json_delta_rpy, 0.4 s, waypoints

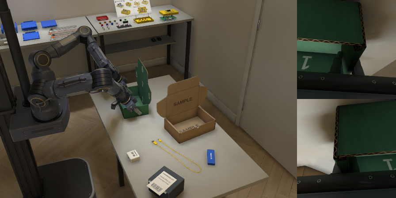R 575 -136 28, 57 -1 -82, 2 100 0, 9. L 579 94 40, 58 1 -81, 0 100 1, 19. Base. Camera 194 -1553 1085, 25 80 -55, 95 -31 -2

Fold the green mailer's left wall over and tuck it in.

{"right": {"position": {"x": 0.1, "y": -0.1, "z": -5.3}, "rotation": {"roll": 0.1, "pitch": -0.1, "yaw": 0.1}, "grip": 0.00}, "left": {"position": {"x": 0.1, "y": 2.6, "z": -6.3}, "rotation": {"roll": 6.1, "pitch": 0.2, "yaw": 3.8}, "grip": 0.00}}
